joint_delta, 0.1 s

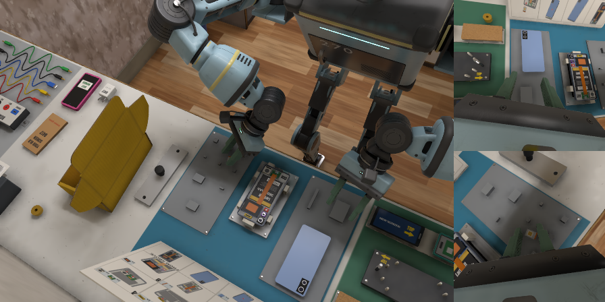R joints 137 26 -125 123 -116 86 140, 486 -191 884, 46 -38 -80, -65 -76 -1, 30. L joints 113 46 -85 129 -129 80 72, 515 138 960, 62 -15 -77, -23 -97 0, 50. Torso joints 391. Base. Camera 882 154 1836, -37 -33 -87, -50 86 -11

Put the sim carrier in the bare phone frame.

R513545482553418447403500 L500499500500500500500500 B500500500
